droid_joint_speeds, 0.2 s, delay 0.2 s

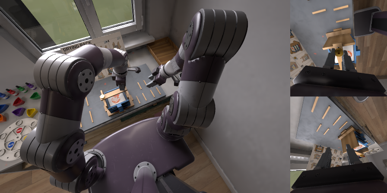R joints 33 -5 29 129 -119 -40 44, 341 -224 226, 37 43 -82, -76 64 0, 48. L joints -41 23 22 86 -8 52 114, 394 -65 206, 4 12 -99, -93 37 1, 25. Torso joints 705. Base. Camera -1 -29 781, 42 -20 -88, -43 -90 0

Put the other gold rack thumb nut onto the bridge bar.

[0.00, 0.00, 0.00, 0.00, 0.00, 0.00, 0.00, 0.49, 0.01, 0.05, 0.00, -0.04, 0.05, -0.02, -0.06, 0.84, 0.000, 0.000, 0.000, 0.00]
